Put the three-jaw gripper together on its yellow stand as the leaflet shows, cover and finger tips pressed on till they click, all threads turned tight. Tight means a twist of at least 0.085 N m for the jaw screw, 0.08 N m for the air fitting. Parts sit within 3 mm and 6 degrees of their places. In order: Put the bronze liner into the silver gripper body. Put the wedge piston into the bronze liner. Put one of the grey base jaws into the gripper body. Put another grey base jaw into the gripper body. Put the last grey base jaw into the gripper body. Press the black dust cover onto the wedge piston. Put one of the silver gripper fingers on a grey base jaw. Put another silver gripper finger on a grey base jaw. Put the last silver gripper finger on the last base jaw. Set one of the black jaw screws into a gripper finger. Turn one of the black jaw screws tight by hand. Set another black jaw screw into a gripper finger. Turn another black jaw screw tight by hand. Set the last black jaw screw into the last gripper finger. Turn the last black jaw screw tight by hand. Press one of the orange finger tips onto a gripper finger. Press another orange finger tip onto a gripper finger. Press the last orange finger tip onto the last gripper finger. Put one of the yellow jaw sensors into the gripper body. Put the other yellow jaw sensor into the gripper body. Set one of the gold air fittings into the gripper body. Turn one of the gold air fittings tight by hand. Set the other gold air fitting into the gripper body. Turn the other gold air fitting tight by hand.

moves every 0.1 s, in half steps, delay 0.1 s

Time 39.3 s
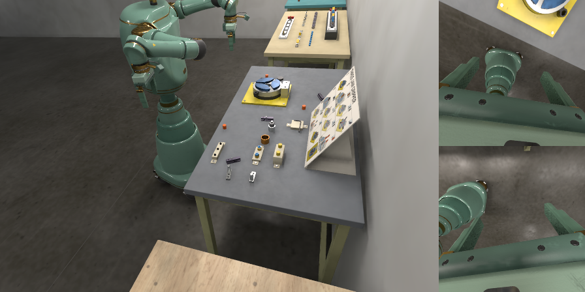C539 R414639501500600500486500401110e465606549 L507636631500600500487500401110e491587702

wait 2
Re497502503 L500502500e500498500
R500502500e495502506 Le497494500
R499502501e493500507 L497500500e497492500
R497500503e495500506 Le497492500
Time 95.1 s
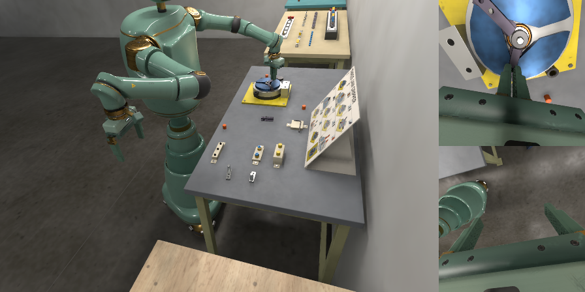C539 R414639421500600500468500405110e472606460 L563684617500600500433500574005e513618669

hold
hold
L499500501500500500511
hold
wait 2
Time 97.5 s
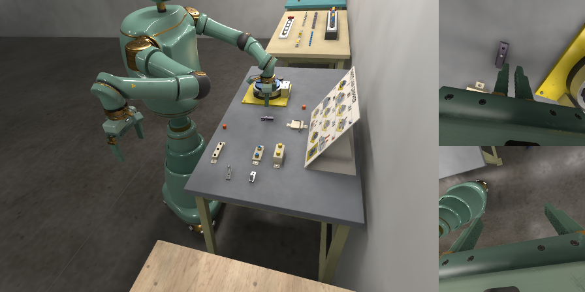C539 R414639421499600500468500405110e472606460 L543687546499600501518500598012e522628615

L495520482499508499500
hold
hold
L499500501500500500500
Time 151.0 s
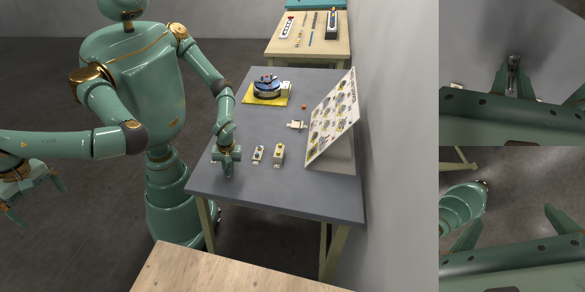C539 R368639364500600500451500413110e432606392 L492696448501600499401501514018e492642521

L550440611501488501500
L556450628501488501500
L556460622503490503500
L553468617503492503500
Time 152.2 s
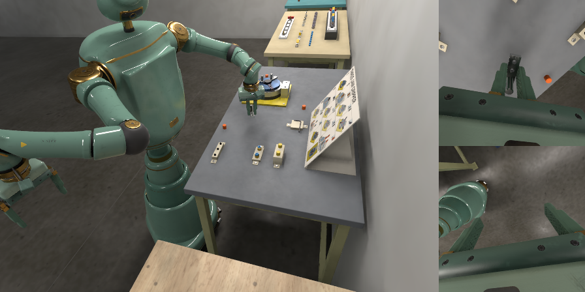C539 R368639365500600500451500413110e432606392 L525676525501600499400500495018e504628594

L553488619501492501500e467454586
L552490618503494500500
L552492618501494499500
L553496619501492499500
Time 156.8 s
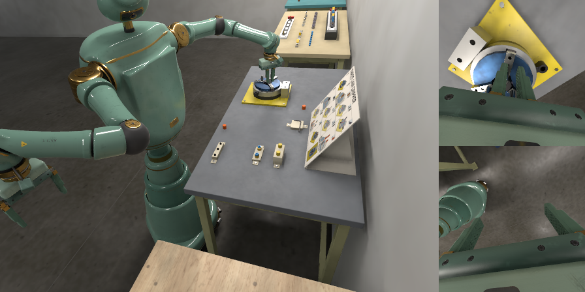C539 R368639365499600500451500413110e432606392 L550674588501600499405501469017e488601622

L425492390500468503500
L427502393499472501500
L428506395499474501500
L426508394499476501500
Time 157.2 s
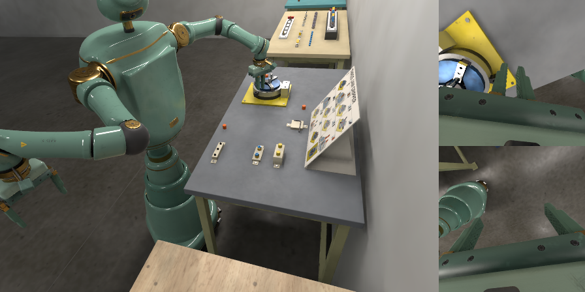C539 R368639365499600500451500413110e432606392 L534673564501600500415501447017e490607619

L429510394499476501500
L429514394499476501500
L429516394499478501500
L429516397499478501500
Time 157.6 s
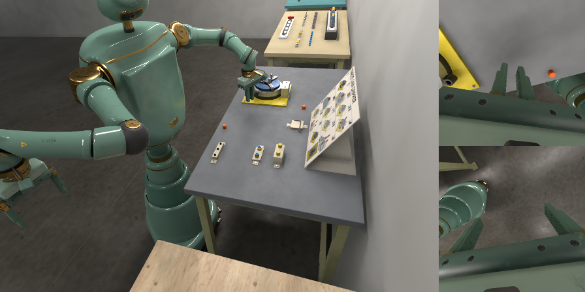C539 R368639365499600500451500413110e432606392 L519675540500600500426500433017e497622607

L429516397500476500500
L428518395500476500500
L429520397499476501500
L429522397499476501500e514548390
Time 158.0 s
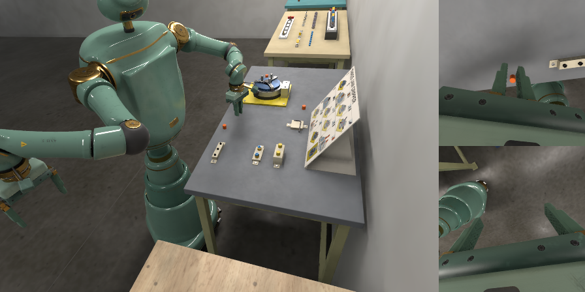C539 R368639365499600500451500413110e432606392 L505679520501600500437500422017e503631592

L431524398499476501500e504546387
L429526400499478501500e495540387
L431528401499478501500e484534390
L435530408499478501500e476532399
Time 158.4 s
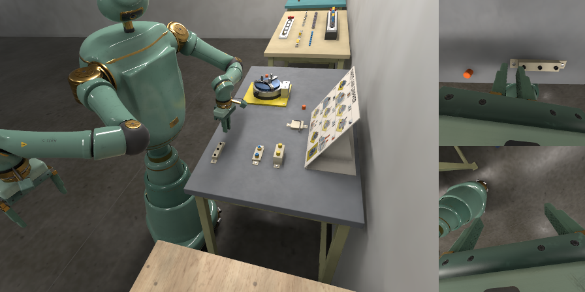C539 R368639365499600500451500413110e432606392 L488685494500600500453500412017e504643560

L443530418499478501500e469528412
L453528435497482500500e469524433
L467524453497486500500e473518456
L483514477e484512479
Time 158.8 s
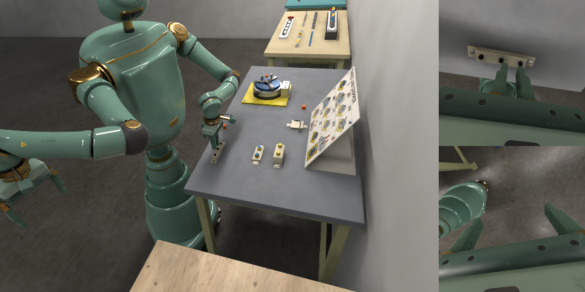C539 R368639364499600500451500413110e432606392 L478691478500600500465500406017e499647546

L495504493
hold
hold
hold
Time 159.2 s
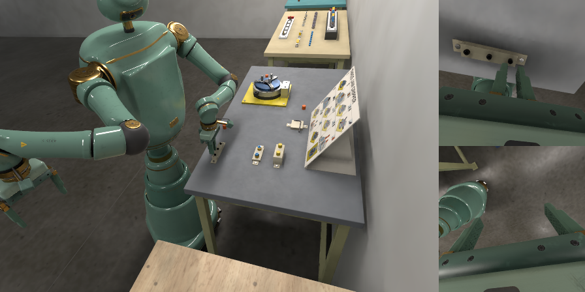C539 R368639365499600500451500413110e432606392 L476693475500600500468500405017e497648544

hold
L507510504
L512518505
L509522505501500499500
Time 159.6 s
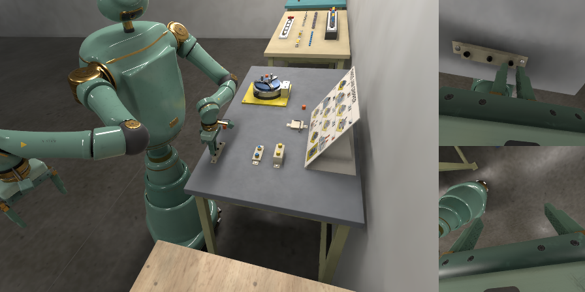C539 R368639365500600500451500413110e432606392 L477695475500600499468499405017e497649544

L503520503
L499516499
L500512500
hold
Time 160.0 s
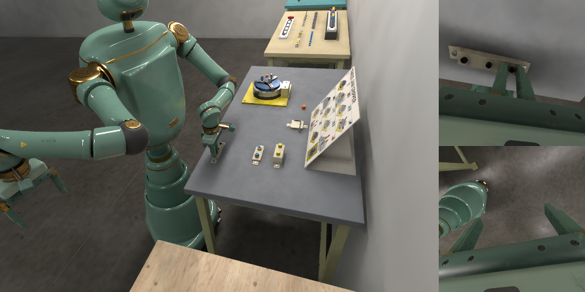C539 R368639365500600500451500413110e432606392 L478699475500600500468500405017e495651545

hold
hold
L500500500
L500498500
hold
L499498501500500500483
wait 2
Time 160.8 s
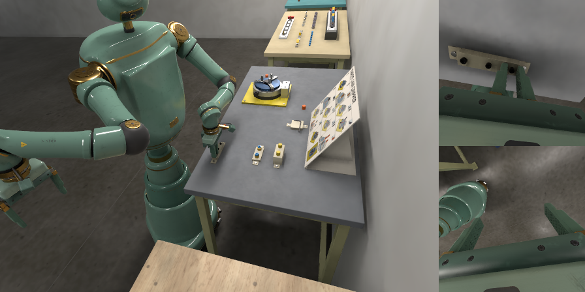C539 R368639365500600500451500413110e432606392 L477699475500600500468500405009e495650545

hold
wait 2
L501470501
L507440507500496500500
L535436532501474501500
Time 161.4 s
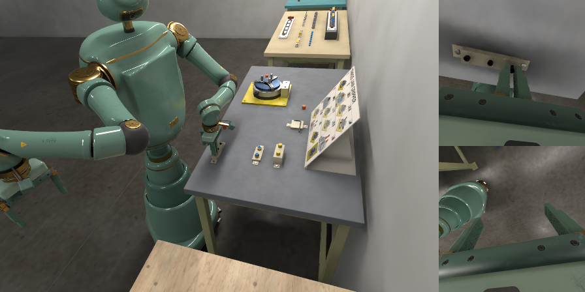C539 R368639365500600500451500413110e432606392 L478692476501600500469500405008e499647545

L563446561501454501500e547458565
L578456577501452501500e539462585
L583462581501456501500e531460591
L584470580500458500500e522460591
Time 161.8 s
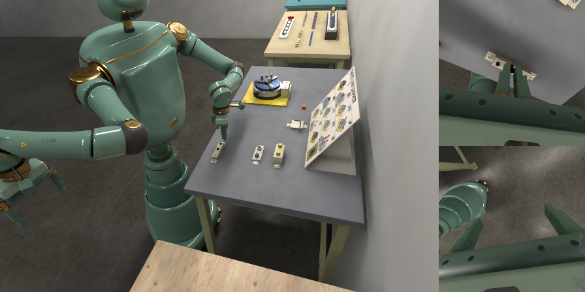C539 R368639365500600500451500413110e432606392 L494682491500600500503500400008e507638562

L584474577501458499500e514462589
L577482573503462500500e505468578
L568490565501466501500e499474567
L553498552500472500500e495484553
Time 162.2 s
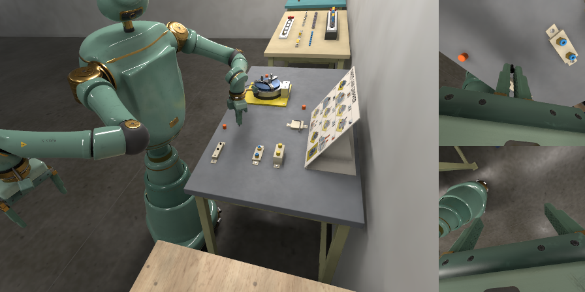C539 R368639365500600500451500413110e432606392 L510678507499600500531500405008e508631579

L537504537501478499500
L519504520501488499500
hold
L501500501
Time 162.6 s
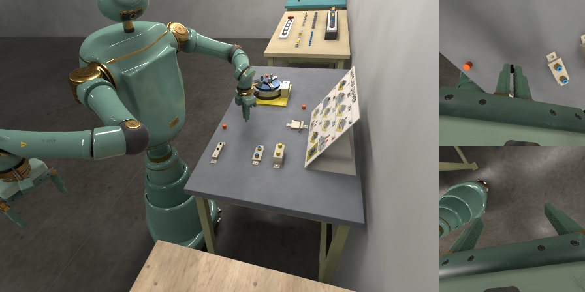C539 R368639365500600500451500413110e432606392 L515678513500600500541500409008e507630584

hold
hold
B498505501
B495515503
B492524504
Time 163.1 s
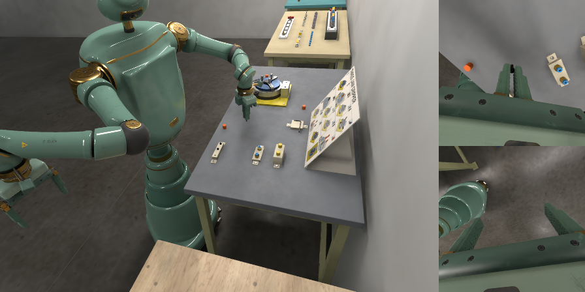C539 R369639365500600500451500413110e432606393 L516678514500600501541501409008e507630585

B489532505
B487538507
B486541508
B486541507
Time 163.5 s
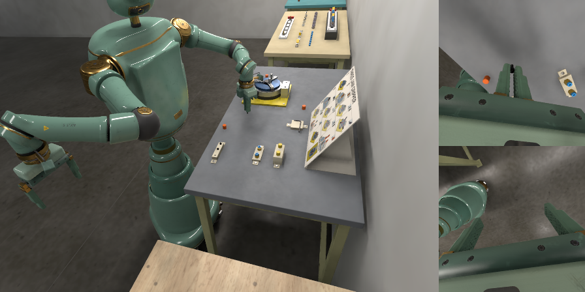C539 R374639381500600500453500412110e437606408 L518679532500600500543500410008e509630601

B487538507
B489533506
B491527505
B494518503
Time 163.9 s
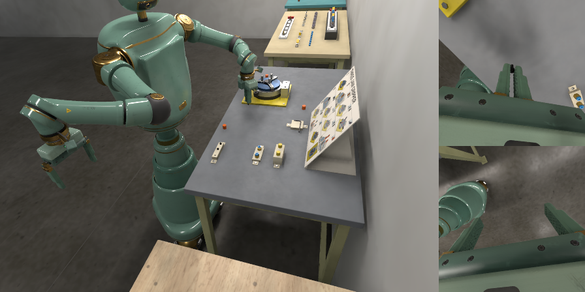C539 R380638397499600500455499411110e442606426 L521679551500600500545500410008e510630620

hold
L498498496
hold
hold
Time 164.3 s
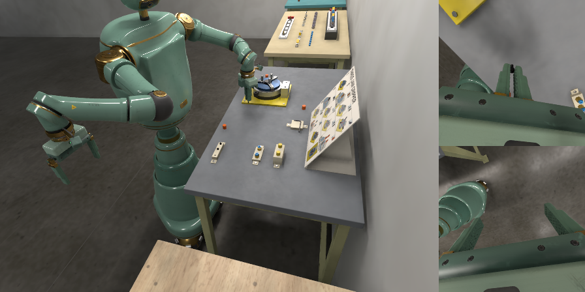C539 R381639400500600500455500411110e443606431 L521678554500600500545500411008e510630626

hold
hold
hold
hold
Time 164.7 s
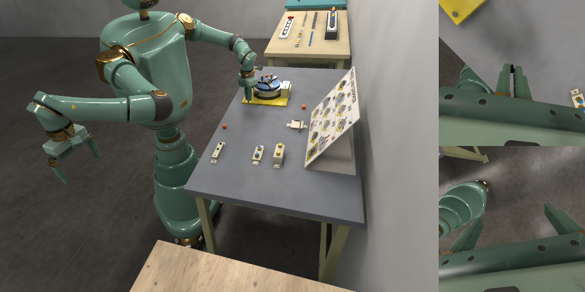C539 R381639400500600500455500411110e443606431 L521678554500600500545500411008e510630626

hold
hold
L524496527500488500500
L550492554500476500500
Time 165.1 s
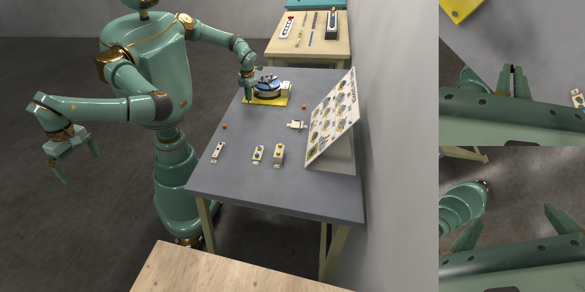C539 R381639400500600500455500411110e443606430 L523678557500600500548500412008e510629627

L568486574500466500500
L579482586500458500500
L585480591500452500500
L583480590501450499500
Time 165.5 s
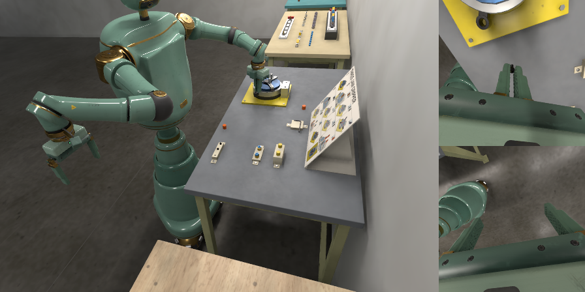C539 R381639400500600500455500411110e443606430 L540675575499600500573500431008e507621639

L579486583501452499500e488480527
L570494575501456499500e491490519
L554506560501464499500
L539512541501474499500
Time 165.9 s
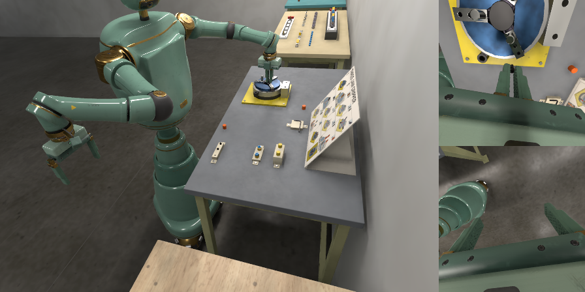C539 R381639400500600500455500411110e443606430 L554673590499600500590500456008e505618643

L519508523501486499500
L505502507
hold
hold
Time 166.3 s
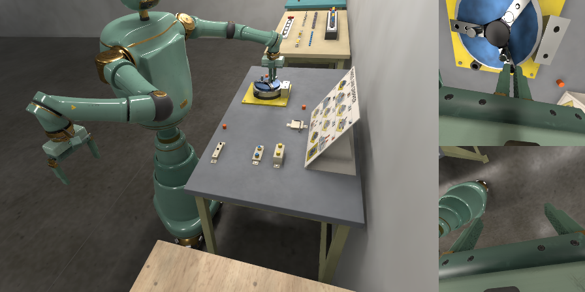C539 R381639400500600500455500411110e443606430 L557675594500600500594500465008e505618644

L499500499
L497502494
L497504492
L497506492
L495506490
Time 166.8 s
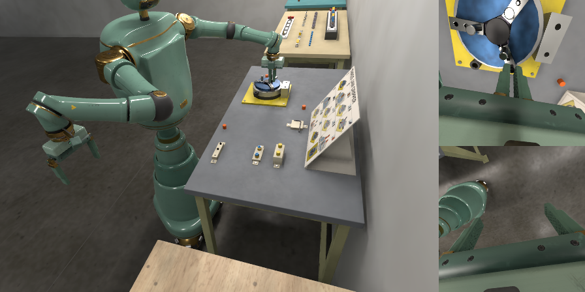C539 R381639400500600500455500411110e443606430 L557675593500600500593500464008e505618643

L495506490
L497504494
L499504499
hold
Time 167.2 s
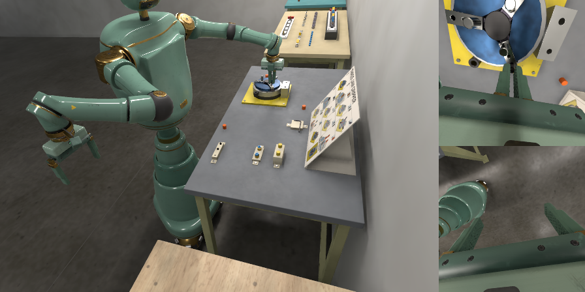C539 R381639400500600500455500411110e443606430 L556677591500600500594500465008e505619642

L499502501
L500504500
hold
L499502499
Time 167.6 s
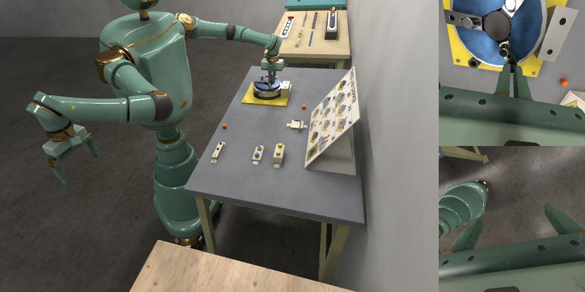C539 R381639400500600500455500411110e443606430 L556677591500600500593500464008e505620642

L497502500
L499506501
L500508500
L500508500
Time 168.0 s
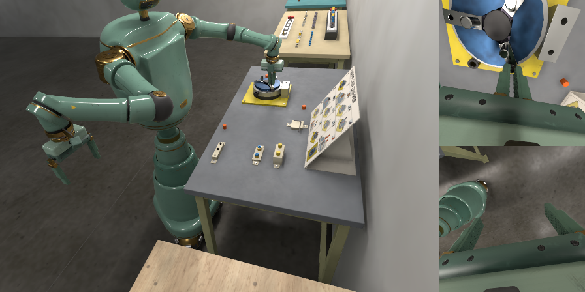C539 R381639400500600500455500411110e443606430 L556679591500600500593500465008e505620642

L500506500499500499500
L500504500
L499502501
L499502501
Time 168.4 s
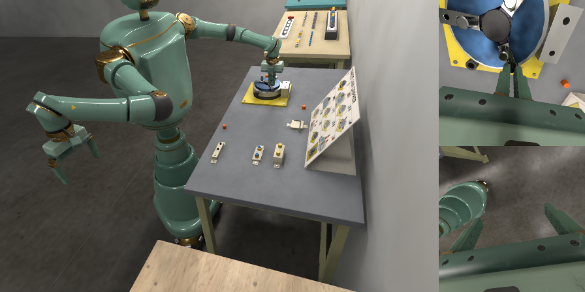C539 R381639400500600500455500411110e443606430 L556680591500600500593500465008e505621642

hold
hold
L499502501500550500500
L499502501500600500500
L499502501500616500500
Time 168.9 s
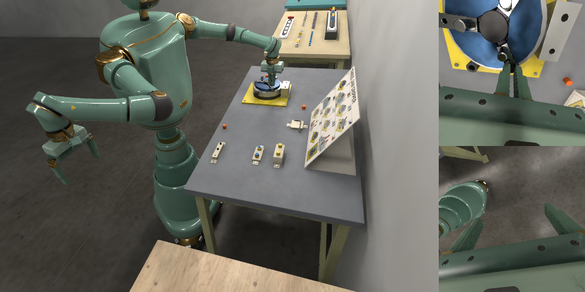C539 R381639400500600500455500411110e443606430 L556680591501600500581499442008e504621642

L499502501501616501500
L497502503501618501500
L497502503500618500500
L499502501500618500500
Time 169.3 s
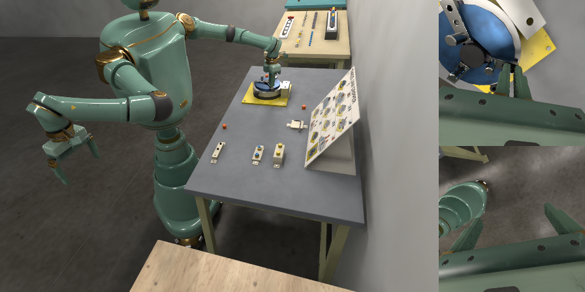C539 R381639400499600500455500411110e443606430 L556680591500600500506500400008e504622642

L499502501501618501500e495516493
L499502501501618501500
L499502501500618500500
L500502503500618500500
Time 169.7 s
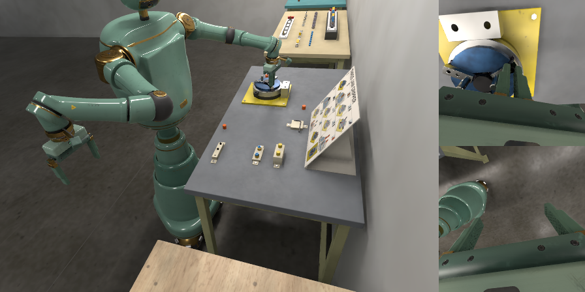C539 R381639400500600500455500411110e443606430 L556680591500600500425500433008e503625641

L500502503501618501500
L500502503501618501500
L501502501500618500500
L501502501500616500500e496516496
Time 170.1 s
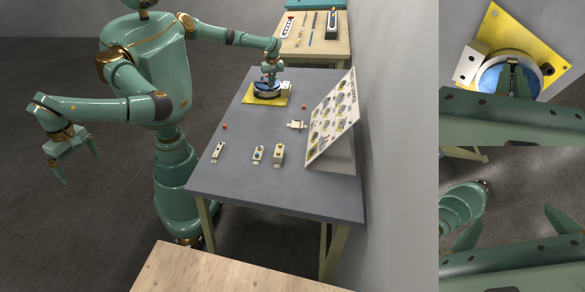C539 R381639400500600500455500411110e443606430 L556680592500600500401500517008e503626640

L501502501500616500500
L500502500500618500500
L500502500500618500500
L500502500499616499500
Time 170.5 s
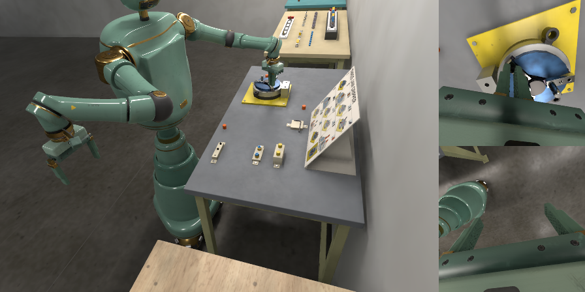C539 R381639400500600500455500411110e443606430 L556680592500600500442500582008e503629640

L500502500500616500500e494516492
L500502500500618500500
L501502499500618500500
L500502500500618500500
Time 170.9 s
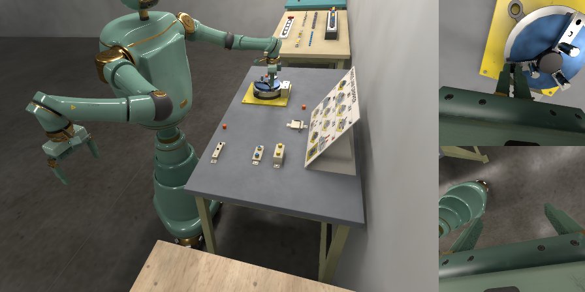C539 R381639400500600500455500411110e443606430 L556680591500600500528500596008e502631639

L500502500500600500510
L500502500500516500508
L500500500500428500500e500500500
L500498500500390500500
